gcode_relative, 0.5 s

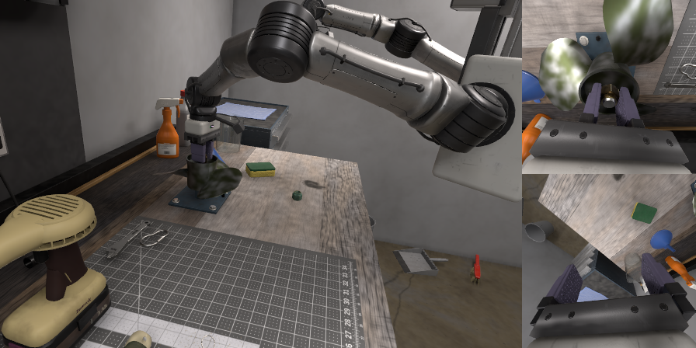R 613 22 379, 0 0 -100, 0 100 0, 94. L 571 464 136, 0 0 -100, -39 92 0, 26. Camera -118 933 438, 64 -66 -38, -69 -72 9

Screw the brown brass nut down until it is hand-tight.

T2 G91 G1 X0.3 Y0.7 Z-0.3 A0.1 B-0.4 C-57.8 S21.2
